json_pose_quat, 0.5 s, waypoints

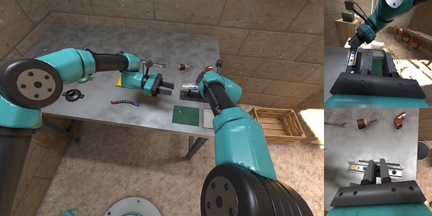R 869 2 96, 57 46 -69, 59 -81 -5, 14. L 736 120 143, 20 -98 4, -98 -20 0, 26. Camera 385 -43 641, 43 25 -87, 51 -86 0
{"right": {"position": [0.869, 0.002, 0.096], "rotation": [0.146, -0.876, -0.275, -0.368], "gripper": 0.014}, "left": {"position": [0.736, 0.120, 0.143], "rotation": [0.454, 0.536, -0.438, 0.560], "gripper": 0.026}}

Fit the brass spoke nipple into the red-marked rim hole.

{"right": {"position": [0.865, 0.000, 0.121], "rotation": [0.149, -0.876, -0.275, -0.367], "gripper": 0.040}, "left": {"rotation": [0.459, 0.539, -0.438, 0.554]}}
